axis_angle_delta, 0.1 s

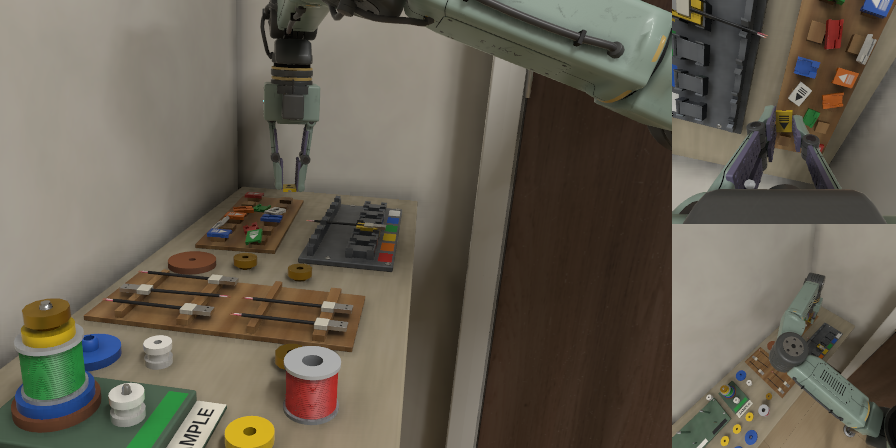R 746 -220 64, 0 0 -100, 90 43 0, 20. Base. Camera 420 617 276, 27 -91 -30, -96 -29 4

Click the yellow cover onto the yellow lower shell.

position: -2.9 1.3 1.1; rotation: 0.01 0.01 -1.00 21.0; gripper: 1.1
base: 0.0 0.0 0.0
